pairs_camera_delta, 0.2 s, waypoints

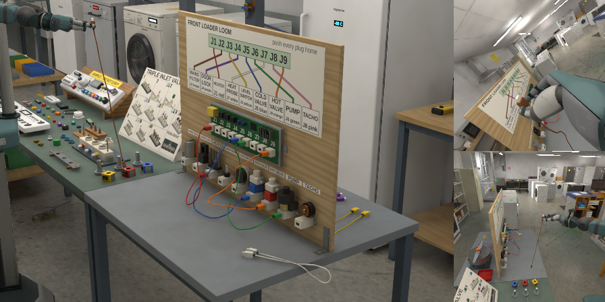R -485 -448 2452, 90 5 43, 39 33 -86, 6, tips 15 31 124, 16 60 126, 7 45 63. Base. Camera 995, -1 -94 -33

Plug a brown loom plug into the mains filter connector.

position x=+0 y=+1 z=-2 rotation rx=+0.3 ry=-0.5 rz=-0.1 grip=-6 thumb thumb_x=+2 thumb_y=+9 thumb_z=-2 index index_x=+1 index_y=-10 index_z=-3 | base forward=-6 left=+0 turn_left=-0.2
